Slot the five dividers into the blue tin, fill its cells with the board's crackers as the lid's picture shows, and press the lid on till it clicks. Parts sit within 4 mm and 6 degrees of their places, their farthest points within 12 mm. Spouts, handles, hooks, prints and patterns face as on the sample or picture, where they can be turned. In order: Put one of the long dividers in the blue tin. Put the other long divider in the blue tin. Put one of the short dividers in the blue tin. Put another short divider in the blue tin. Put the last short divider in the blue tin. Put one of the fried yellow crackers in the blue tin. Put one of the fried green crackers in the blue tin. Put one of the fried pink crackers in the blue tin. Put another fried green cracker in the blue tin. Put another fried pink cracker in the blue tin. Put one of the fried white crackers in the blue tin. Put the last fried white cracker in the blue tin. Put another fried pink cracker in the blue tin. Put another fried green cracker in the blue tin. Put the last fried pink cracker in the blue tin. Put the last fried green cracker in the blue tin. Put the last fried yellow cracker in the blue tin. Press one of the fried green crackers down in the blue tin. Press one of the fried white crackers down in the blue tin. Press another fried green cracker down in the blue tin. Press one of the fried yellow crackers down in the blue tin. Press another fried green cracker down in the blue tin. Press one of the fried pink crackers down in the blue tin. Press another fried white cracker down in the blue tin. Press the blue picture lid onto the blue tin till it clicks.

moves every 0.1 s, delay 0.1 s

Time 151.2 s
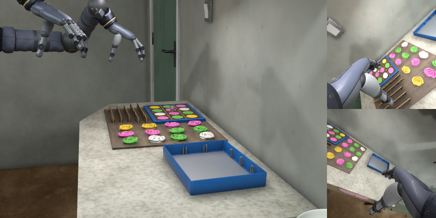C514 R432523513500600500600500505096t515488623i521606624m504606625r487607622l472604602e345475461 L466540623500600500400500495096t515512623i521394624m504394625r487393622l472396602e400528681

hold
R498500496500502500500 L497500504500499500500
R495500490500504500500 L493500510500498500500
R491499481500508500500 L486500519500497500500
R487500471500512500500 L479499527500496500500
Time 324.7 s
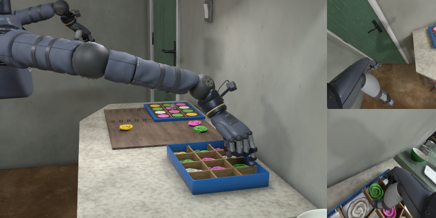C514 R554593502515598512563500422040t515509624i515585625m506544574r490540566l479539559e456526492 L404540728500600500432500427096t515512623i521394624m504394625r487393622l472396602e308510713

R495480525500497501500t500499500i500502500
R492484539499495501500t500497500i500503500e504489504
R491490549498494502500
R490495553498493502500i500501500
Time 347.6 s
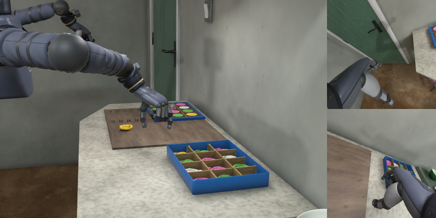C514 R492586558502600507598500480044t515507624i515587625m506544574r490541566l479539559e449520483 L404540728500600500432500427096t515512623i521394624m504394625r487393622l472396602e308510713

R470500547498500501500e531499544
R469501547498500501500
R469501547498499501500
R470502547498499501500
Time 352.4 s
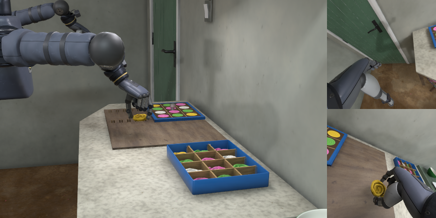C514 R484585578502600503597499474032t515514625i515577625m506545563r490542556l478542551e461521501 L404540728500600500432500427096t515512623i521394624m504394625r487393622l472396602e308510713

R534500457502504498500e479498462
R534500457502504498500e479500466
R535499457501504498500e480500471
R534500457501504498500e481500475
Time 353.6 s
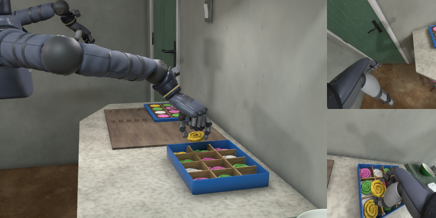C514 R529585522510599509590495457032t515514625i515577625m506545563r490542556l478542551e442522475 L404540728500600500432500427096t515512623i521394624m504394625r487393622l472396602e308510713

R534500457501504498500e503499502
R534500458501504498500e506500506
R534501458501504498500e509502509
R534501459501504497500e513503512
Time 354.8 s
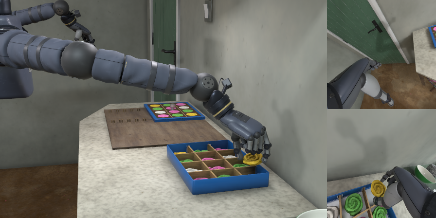C514 R558588486517598511584491447032t515514625i515577625m506545563r490542556l478542551e451525485 L404540728500600500432500427096t515512623i521394624m504394625r487393622l472396602e308510713

R498507500
R498513499
R498515499
R499513500501500499500
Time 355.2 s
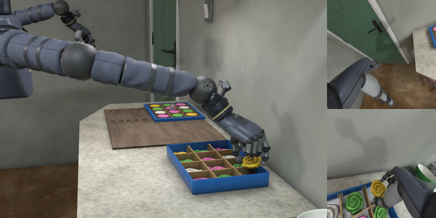C514 R558591485517598511584491446032t515514625i515577625m506545563r490542556l478542551e451527485 L404540728500600500432500427096t515512623i521394624m504394625r487393622l472396602e308510713

R499508500
R500502500500500500500t500510499i501491499
Rt500503500i500497500
Rt500499500i500501500
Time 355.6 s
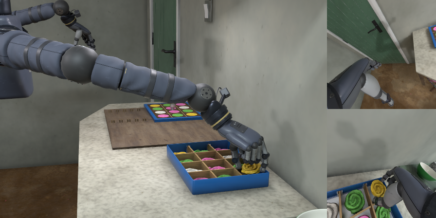C514 R558594486518598512584491447032t515514624i515577625m506545563r490542556l478542551e451528486 L404540728500600500432500427096t515512623i521394624m504394625r487393622l472396602e308510713

Rt500498500i500502500
Rt500497500i500503500
Rt500496500i500504500
Rt500496500i500505500m500499505r500500503l500498504
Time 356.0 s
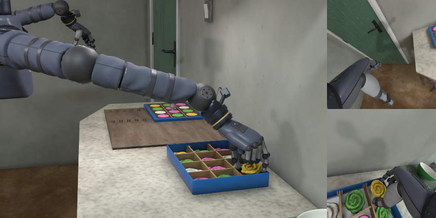C514 R558594486517598512584491447037t515511625i515580626m506545563r490542556l478542551e451528486 L404540728500600500432500427096t515512623i521394624m504394625r487393622l472396602e308510713

Rm500499506r500499504l500499503
Rt500497500m500500506r500498507l501498506
Ri500503500m500500506r500500504l500500503
Rt500497500m500500506r500500504l500500503
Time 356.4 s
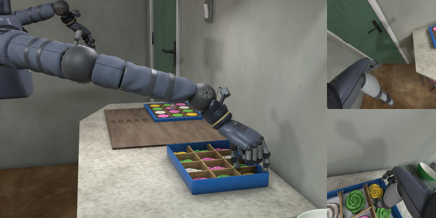C514 R558594486518598512584491447040t515509625i515584626m506544569r490541561l478540556e451528486 L404540728500600500432500427096t515512623i521394624m504394625r487393622l472396602e308510713

Rr500500502l500500502
Rt499498499r500500502
Ri499502499r500500502
Rl501500501
Rr500499501
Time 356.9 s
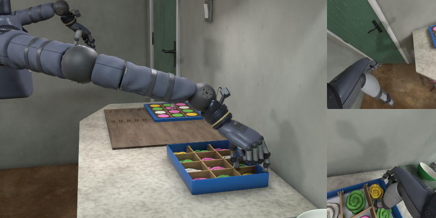C514 R558594486517598512584491446042t515507624i515585625m506544574r490541565l478540559e451528486 L404540728500600500432500427096t515512623i521394624m504394625r487393622l472396602e308510713

Ri500502500l501499501
Rr500499501
R500499500
R500492500t499499501
R497485500500499501500i500502501
R484482501499499504500t500502501i500499501
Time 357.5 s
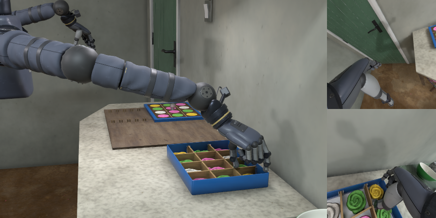C514 R558592485517598511584491447044t515506624i515586625m506544574r490540566l479539559e450527485 L404540728500600500432500427096t515512623i521394624m504394625r487393622l472396602e308510713

R470484501498498508500i500498500
R458489501498497511500e478486475
R452495502498497513500
R454501502498497513500
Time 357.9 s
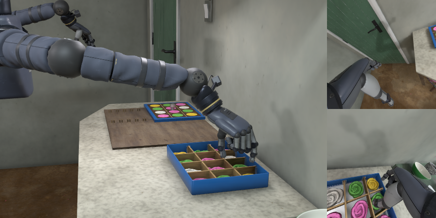C514 R543586486505599509586500449041t515508625i515585625m506544574r490540566l479539559e441521475 L404540728500600500432500427096t515512623i521394624m504394625r487393622l472396602e308510713

R460505502498497511500
R472507502498498508500
R483508501499499505500
R492506500500500503500
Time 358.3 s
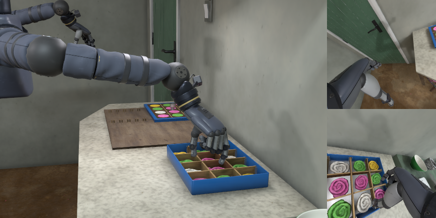C514 R528588487491599506587510452041t515508625i515585625m506544574r490540566l479539559e435521470 L404540728500600500432500427096t515512623i521394624m504394625r487393622l472396602e308510713

hold
hold
hold
Rt505503500i500504500m500500501
Rt527517499i502516498m499499515r500500505l500500501
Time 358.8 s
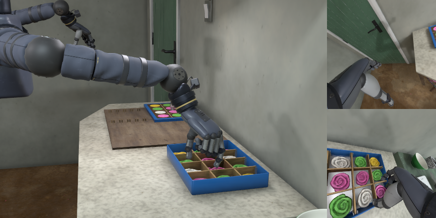C514 R527589487490599506587512452041t515508625i515585625m506544574r490540566l479539559e435521470 L404540728500600500432500427096t515512623i521394624m504394625r487393622l472396602e308510713

Rt549540488i506537489m497529546r499507532l500499513
Rt551561470i508547478m497581544r495547553l492521540
Rt525571456i508537479m499602514r493592534l482563538
Rt491561459i506519487m501578486r494592503l480581511
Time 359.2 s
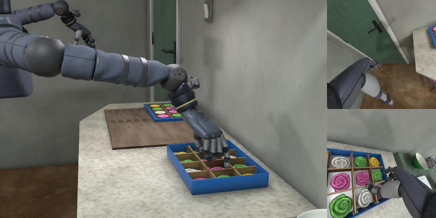C514 R527589487490599506587512452040t571555607i521627611m503593627r488562613l477546589e435521470 L404540728500600500432500427096t515512623i521394624m504394625r487393622l472396602e308510713

Rt481537474i504509492l485560489
Rt487514490i502503497m500507494l495524486
Rt497498504i502494505m500481511r501494504l498504497
Rt495489513i503486512m500424514r503446517l502481511
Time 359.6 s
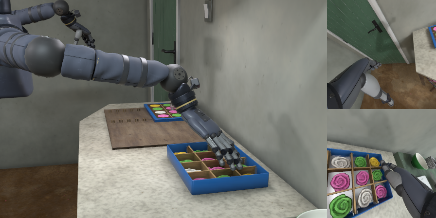C514 R527589487490599506587512452026t558603574i526641600m504647608r483639604l458618590e435521470 L404540728500600500432500427096t515512623i521394624m504394625r487393622l472396602e308510713

Rt487482517i502474518m501397477r506405491l513437508
Rt478481515i502479513m501419443r506413452l520421475
Rt482487507r503453443l515443456
Rt488492504i500493504l508481460
